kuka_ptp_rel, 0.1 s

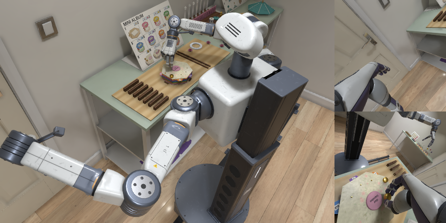R joints 84 25 -80 68 119 -91 -84, 559 -81 93, 0 0 -100, -61 79 0, 14, tips 15 30 124, 24 59 125, 6 60 125, -10 43 56, -22 42 51. L joints 85 124 -68 86 114 -78 -36, 229 703 223, 0 0 -100, -100 0 0, 96, tips 15 12 123, 21 -106 124, 4 -106 125, -13 -107 122, -28 -104 102. Torso joints 575. Base. Camera -375 632 925, 56 -41 -72, -58 -81 1

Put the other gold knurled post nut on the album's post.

R: PTP_REL {A1 -0.13, A2 -1.80, A3 0.17, A4 -0.94, A5 -0.14, A6 -0.81, A7 -0.86}
R: GRIP(0.5)
R: SET_thumb({thumb_x 0.1, thumb_y 1.5, thumb_z 0.8})
